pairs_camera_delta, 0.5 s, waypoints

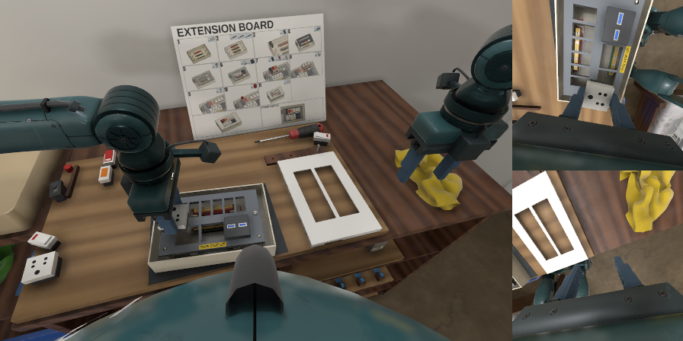R 299 5 449, 1 66 75, 100 -7 5, 60. L -148 79 446, 0 66 75, 7 75 -66, 44. Base. Head 0 49. Camera 503, 0 -66 -75

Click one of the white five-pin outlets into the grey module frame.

R: position x=+0 y=+0 z=+0 rotation rx=+0.0 ry=+0.1 rz=+0.1 | L: position x=+18 y=+9 z=-8 rotation rx=+0.0 ry=-2.6 rz=-3.0 grip=-10 | base forward=+0 left=+0 turn_left=+0.0 | head pan=-0.1 tilt=+0.0
